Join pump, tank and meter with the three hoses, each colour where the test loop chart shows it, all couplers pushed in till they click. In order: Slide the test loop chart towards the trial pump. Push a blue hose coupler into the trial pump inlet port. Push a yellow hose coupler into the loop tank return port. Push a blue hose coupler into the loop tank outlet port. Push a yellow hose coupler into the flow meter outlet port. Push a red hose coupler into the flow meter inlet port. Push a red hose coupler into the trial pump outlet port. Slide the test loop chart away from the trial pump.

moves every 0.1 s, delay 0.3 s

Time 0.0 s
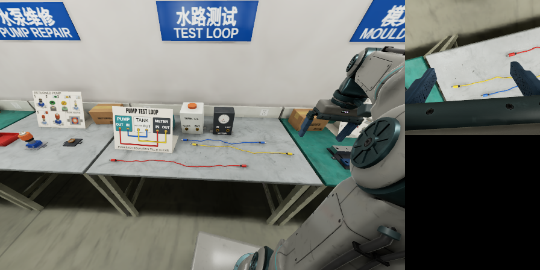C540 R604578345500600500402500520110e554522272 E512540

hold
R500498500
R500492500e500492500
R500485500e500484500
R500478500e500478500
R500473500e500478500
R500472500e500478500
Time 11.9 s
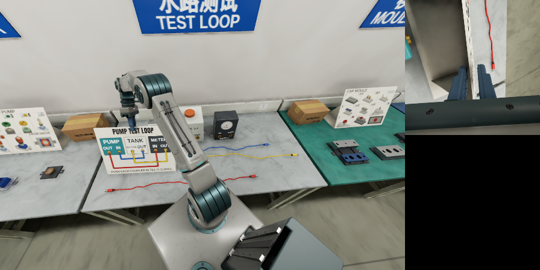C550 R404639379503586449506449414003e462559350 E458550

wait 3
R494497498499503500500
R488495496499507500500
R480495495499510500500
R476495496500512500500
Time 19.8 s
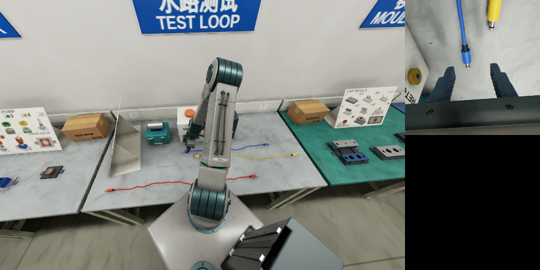C550 R473690381469595496513500401052e517555359 E458550

R497514500
R498509499
hold
R499505499500500500460
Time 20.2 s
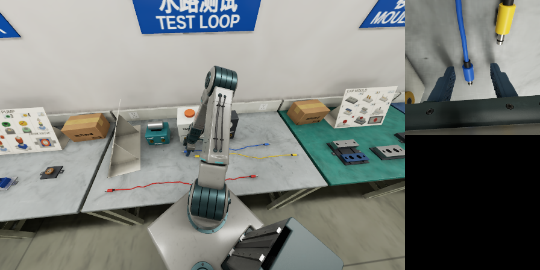C550 R472700381470595496512499401052e516562364 E458550

R499505499500500500460
R499505500500500500460
R499505501499500500485
hold
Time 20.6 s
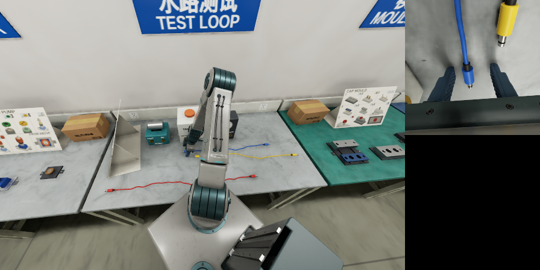C550 R472700382470595496512500401030e515562365 E458550

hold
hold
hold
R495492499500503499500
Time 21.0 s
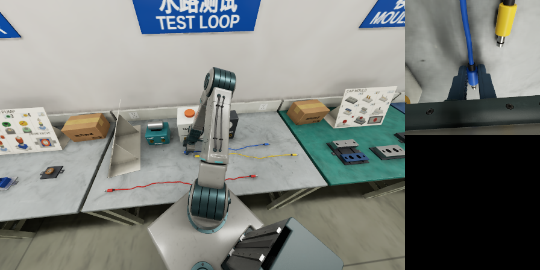C550 R472700381470595496512500401015e515562365 E458550

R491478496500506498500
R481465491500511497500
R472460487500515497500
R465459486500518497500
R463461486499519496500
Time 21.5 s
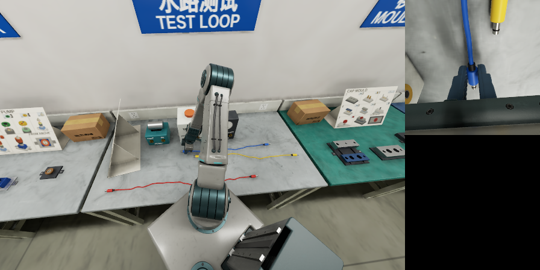C550 R469692380472596499503500400016e510554359 E458550

R463463484499520496500e445468452
R463467483499520496500e447474450
R464472482499520497500e452480451
R465478482499520497500e457487454
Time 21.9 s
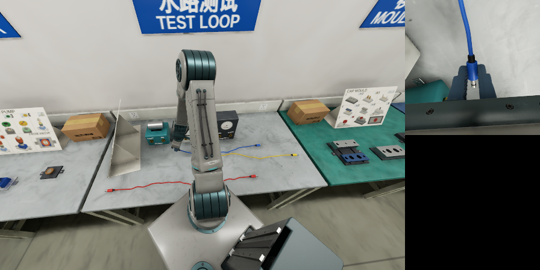C550 R454677374478597505477500403015e490539342 E458550

R464484481499520497500e461493459
R465491480498519498500e463498464
R467499480499519498500e465503470
R471506483499520499500e467508476
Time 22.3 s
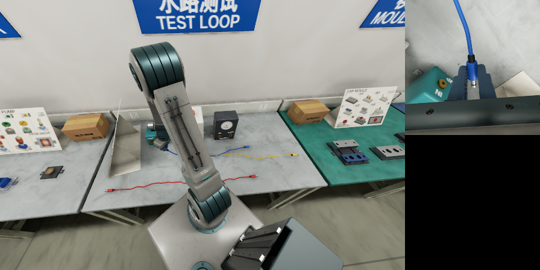C550 R438666365485598509447500415015e473533324 E458550

R478511490500520500500e470511485
R485515499500520501500e474513494
R492517509502520501500e478515502
R497519516502520502500e481516507
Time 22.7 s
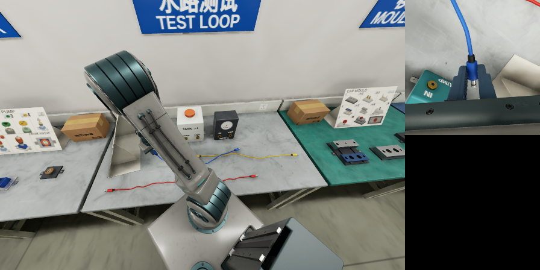C550 R429668360489599511428500430015e459535314 E458550

R501520522503520502500e484517512
R505521526504519502500
R508521529504519502500
R510520530504518502500
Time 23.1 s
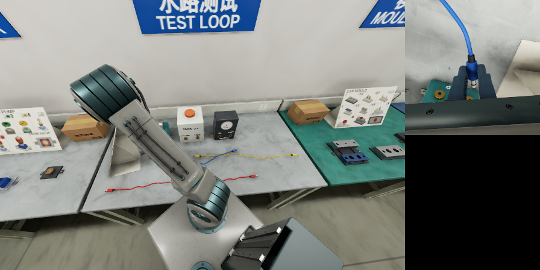C550 R426676365491598517411500453015e451542316 E458550

R511519529504516501500
R510516525504513500500
R508512519503510500500
R506509515503508501500
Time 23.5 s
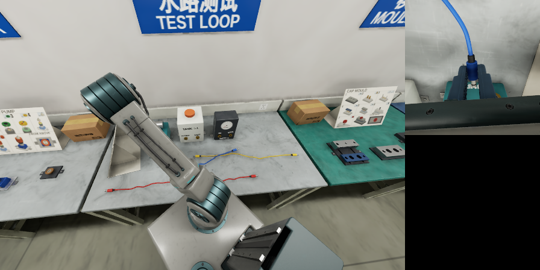C550 R430684377494597524403500477015e446549324 E458550

hold
R501502503
hold
hold
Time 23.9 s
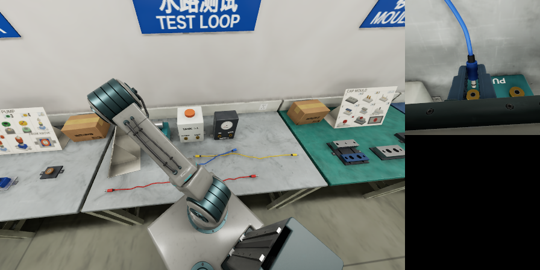C550 R433688383497596528401500488015e444554327 E458550

hold
hold
hold
hold
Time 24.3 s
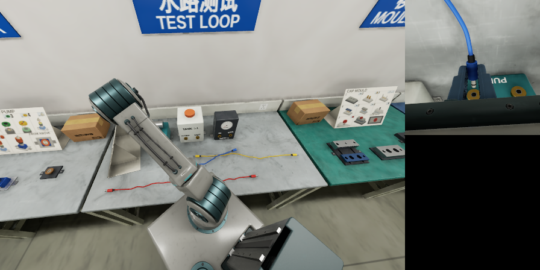C550 R432688383497596528401500488015e445554328 E458550

hold
hold
hold
hold
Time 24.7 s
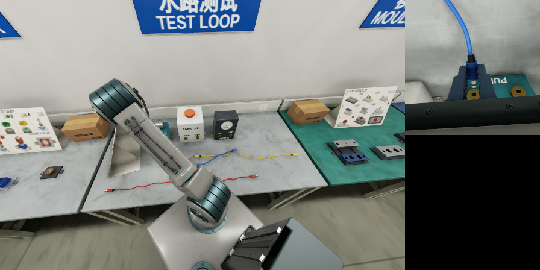C550 R433688383497596528401500488015e445554328 E458550

R500499501496501499500
R500499503492501499500
R500499504489500498500
R501498506487500498500
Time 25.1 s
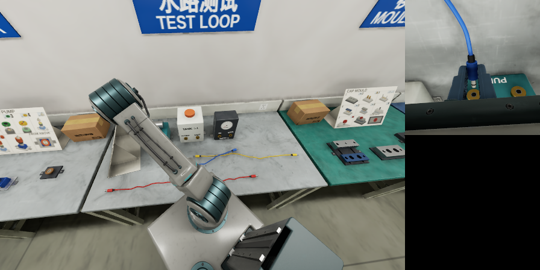C550 R433688384497596527401500489015e444554327 E458550

R501497505487500499500
R501498505489500499500
R501498504491500499500
R500499503493500499500
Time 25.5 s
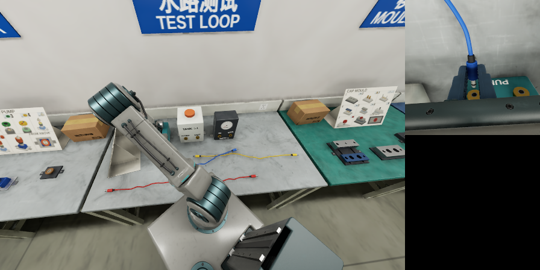C550 R433688386499599510401501489015e442557329 E458550

hold
hold
hold
hold
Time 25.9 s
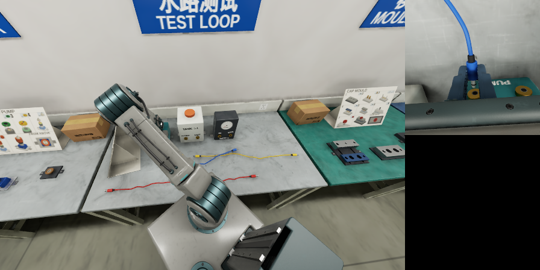C550 R433687387501600501401501489015e442560332 E458550

R499500502
R499500503499500501500
R499500505
R499500506
R499500506
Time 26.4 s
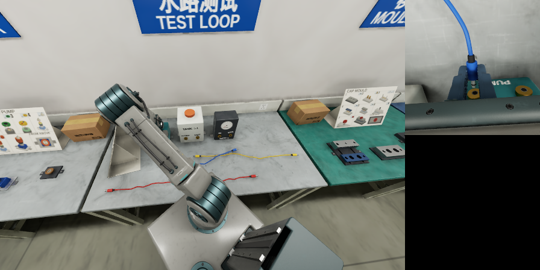C550 R432687387501600501401501489015e442560333 E458550

R500500506
R500500506
R500499506
R499499506
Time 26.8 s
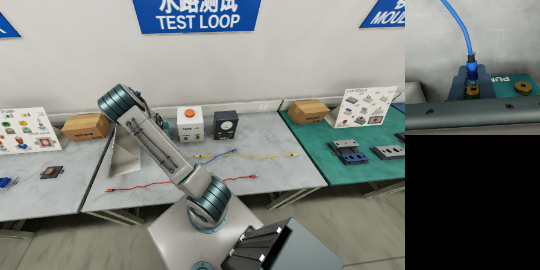C550 R432687389500600500401500489015e443561334 E458550

R499499507501500500500
R499499507
R499499508
R499499508
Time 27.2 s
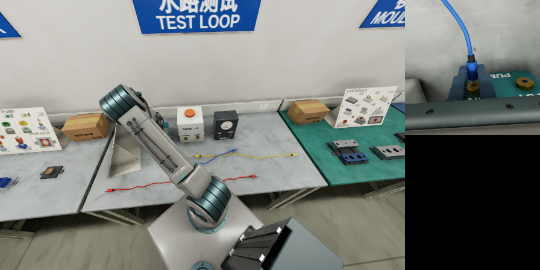C550 R432687391500600499401500489015e443562335 E458550

R499499508502500501500
R498499510
R498499511
R498499512503500500500
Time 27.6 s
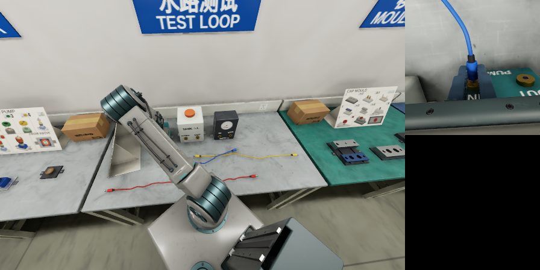C550 R432687393500600499401500489015e443563336 E458550

R498499514
R498499515504500501500
R498499514
R498499516
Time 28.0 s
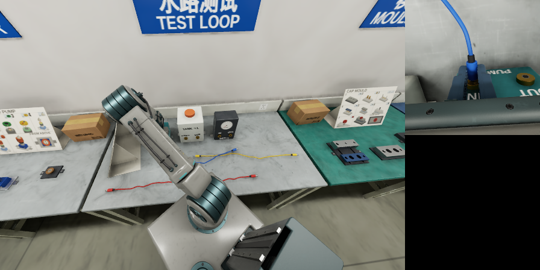C550 R432687395500600499401500489015e442564337 E458550

R500501502500500500500
hold
hold
hold
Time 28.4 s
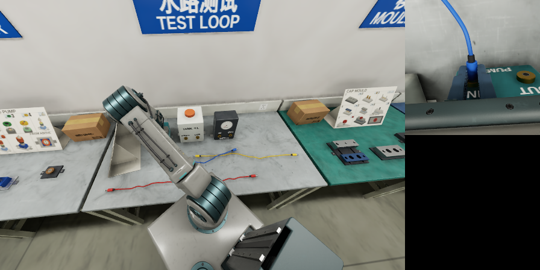C549 R432687395500600498401500489015e442564338 E458550

R500501502
hold
hold
R500501499
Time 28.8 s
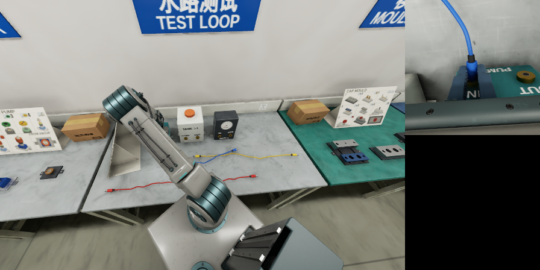C550 R432687394500600498401500489015e443564337 E458550

R500501496
R500501494
hold
hold
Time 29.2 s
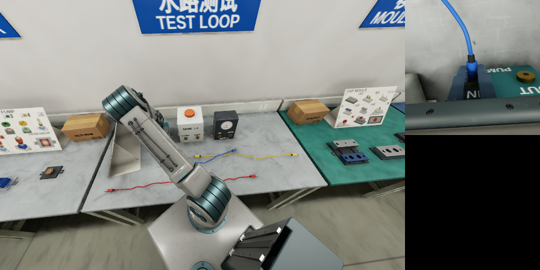C550 R432687394500600500401500489015e443563336 E458550

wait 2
R500501497498500500521
R500499498
R500489499499499500500
R502478500500498500500
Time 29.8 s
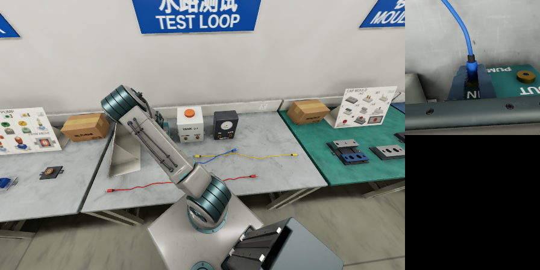C550 R432687394500600500401500489019e443563336 E458550

R507477495501494500500
R512483488503490500500
R516490483504486500500
R518495480505483501500
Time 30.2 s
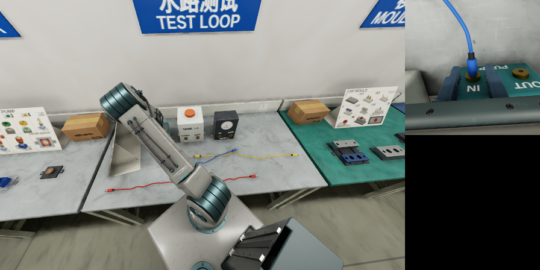C550 R433681393500600499401500485036e445558334 E458550

R521499480505481501500
R522502481505481501500
R523503483505481502500
R525503485504481503500
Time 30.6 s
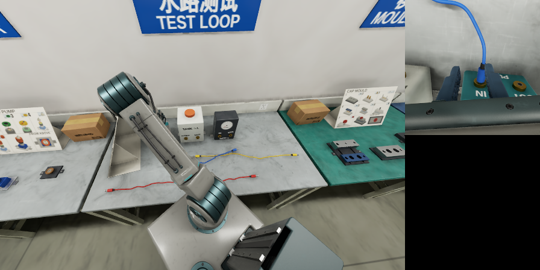C550 R441678385498600507408501460036e452549330 E458550

R528503488504481503500
R528504491503480503500
R528504493503480503500
R529504495502481503500
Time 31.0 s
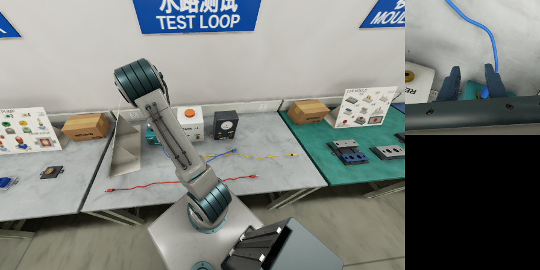C550 R450680379492599511420501440036e466542335 E458550

R531504496502481503500
R530504497502480504500
R530503497502480504500
R531504497501481504500
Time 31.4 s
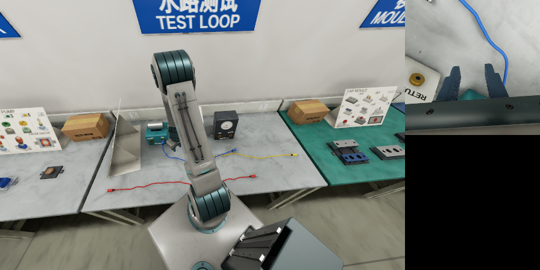C550 R462681377485598512440500420036e487541344 E458550

R531504497501481504500
R531504497501481505500
R530504497500481505500
R529504497500482504500
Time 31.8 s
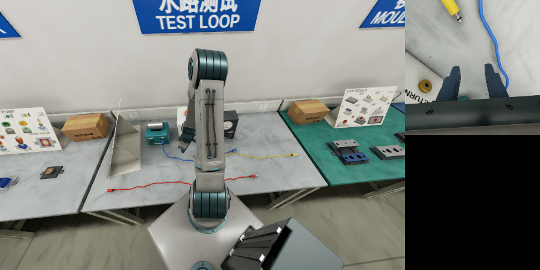C550 R474683376476597508465500406036e510543349 E458550

R526504497500483503500
R523503497500486503500
R518502497500489503500
R514501498500492502500
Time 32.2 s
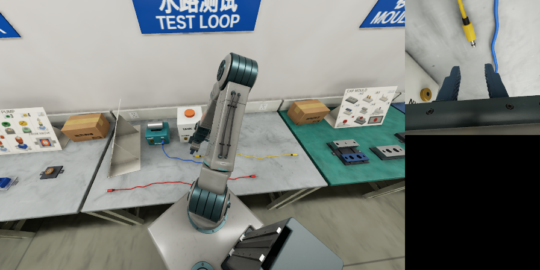C550 R487684374469595501493499400036e529547349 E458550

R508501499500495501500
hold
hold
hold
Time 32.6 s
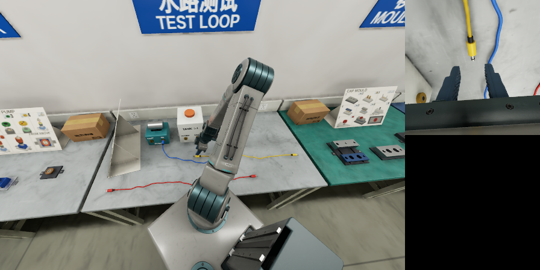C550 R492685374466594498503499400036e537549348 E458550

R501510500
R503520500
R503526500
R502524501501500500500
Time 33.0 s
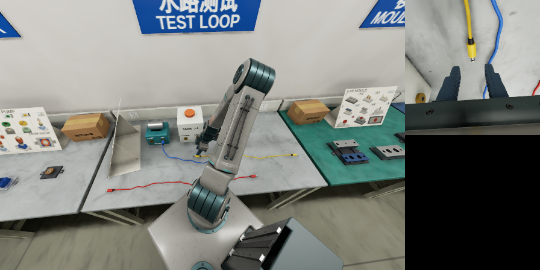C550 R492686374466594498503499400036e538550349 E458550

R500521500
R498518500
R497514500
R497510499
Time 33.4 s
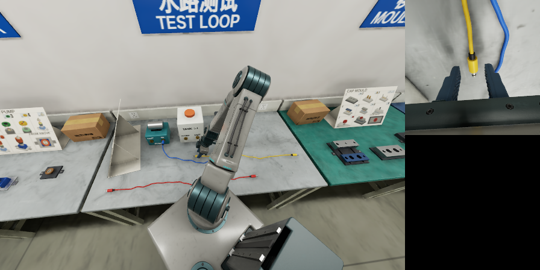C550 R492697374466594498503499400036e539559355 E458550

hold
R500501500
hold
hold
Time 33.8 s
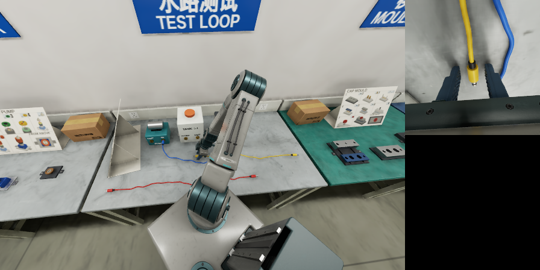C550 R492699374466594499503500400036e539562358 E458550

hold
hold
R500500500500500500464
hold
hold
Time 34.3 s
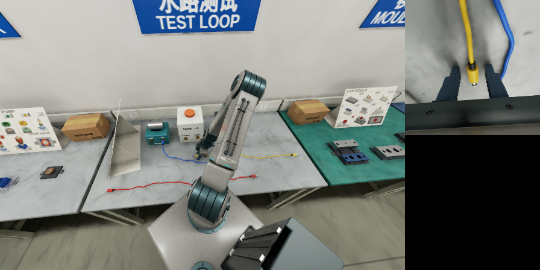C550 R492700374466594498503499400036e539562358 E458550

hold
hold
hold
R501489500500501500500
R502478501500503500500
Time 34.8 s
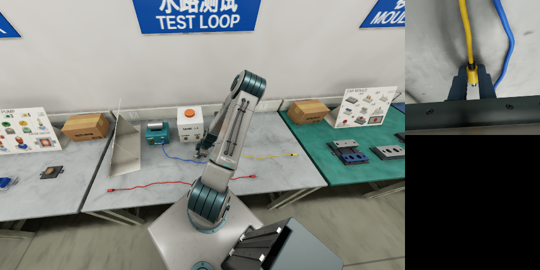C550 R492700374466594498503499400015e539562358 E458550

R501473503500508500500
R497476504500513501500
R493481506500517501500
R492484506500519500500
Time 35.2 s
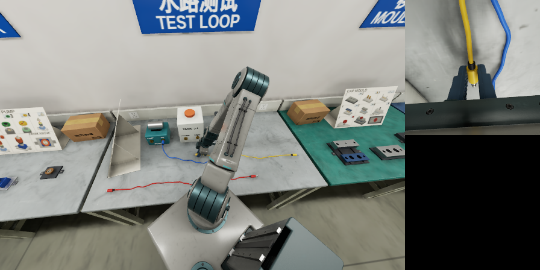C550 R492691375466594501495500400015e539556354 E458550

R491488507500519500500
R490491507500519500500
R489494508500519500500
R489496508500519500500
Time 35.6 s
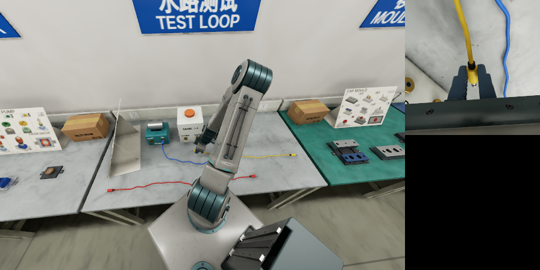C550 R489686377467594509472499404015e535549349 E458550

R488497508500519500500
R489498508500519500500
R489499508500519500500
R489499508500519500500
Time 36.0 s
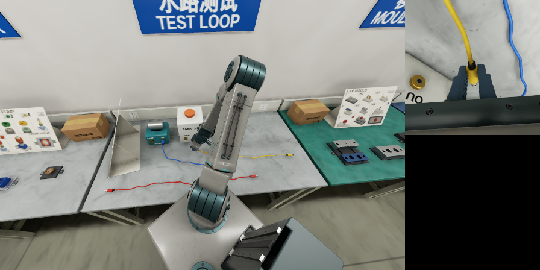C550 R484684381471594518445499417015e529547349 E458550

R489499508500519500500
R488499508501519499500
R489500508500520499500
R489500507500519500500e479500503
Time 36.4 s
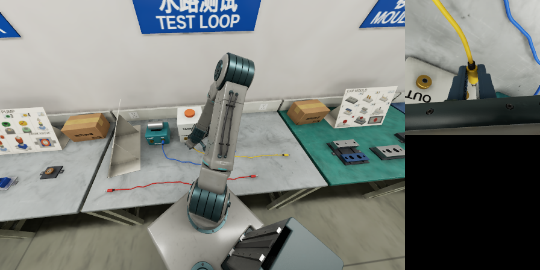C550 R480684383476594524427499432015e521546351 E458550

R490501507500519500500e481501503
R490502507500519500500e479502504
R490503507500519500500e477503504
R491504506500518500500e479504504
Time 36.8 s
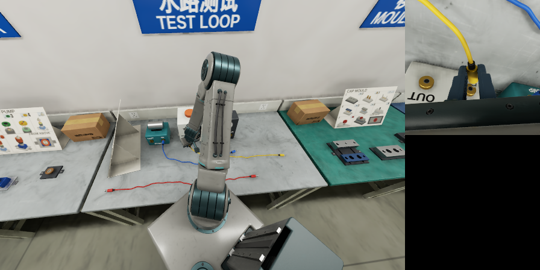C550 R476684386484594530411500454015e512546352 E458550

R494506504500515500500e483506505
R495507503500513500500e487507506
R496507502500510500500e491507506
R498506502500507500500e494506504
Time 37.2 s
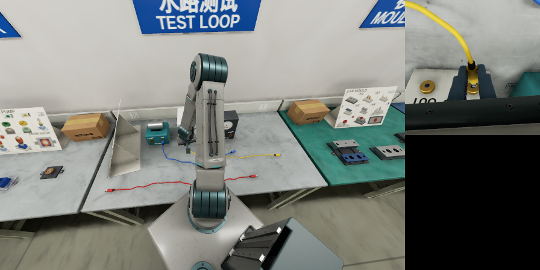C550 R472686389493594533402500480015e503548354 E458550

R499503500499504500500e497503502
R500501500
hold
hold
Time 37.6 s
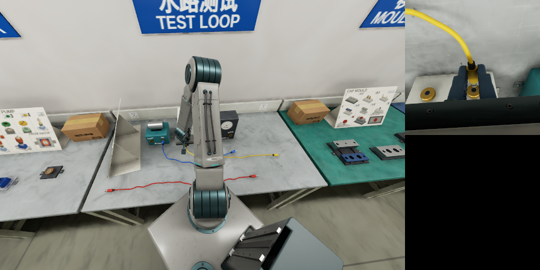C550 R472688389496594533401500488015e501550356 E458550

hold
R500500502
R501500504501500500500
R500500505
R500499505
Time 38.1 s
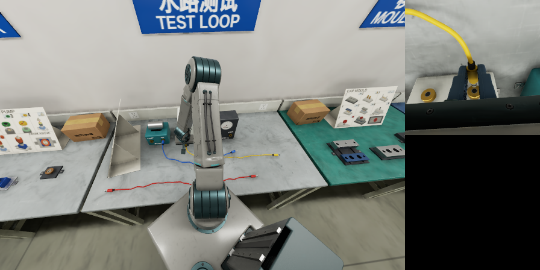C550 R472688390496594533401500489015e501550356 E458550

R499499506
R499500506
R499500506
R499500506
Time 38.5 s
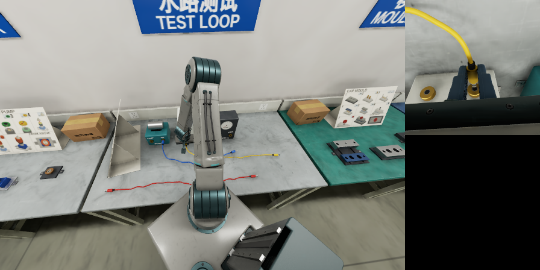C550 R472688392496594533401500489015e500550356 E458550

R499499506
R499499506
R499499506
R499499507
